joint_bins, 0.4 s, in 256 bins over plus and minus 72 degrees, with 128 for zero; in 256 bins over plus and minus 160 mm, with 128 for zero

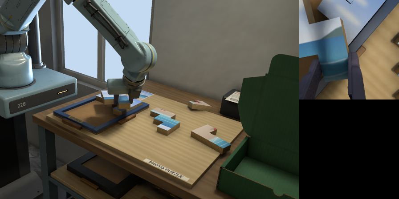R joints 15 50 34 97 -22 67 36, 529 123 82, -37 30 -88, 63 78 0, 38. Torso joints 511. Base. Camera 1070 -578 456, -51 77 -38, 82 57 8

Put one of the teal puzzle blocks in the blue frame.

142 116 128 161 167 79 167 102 128 128 128 128
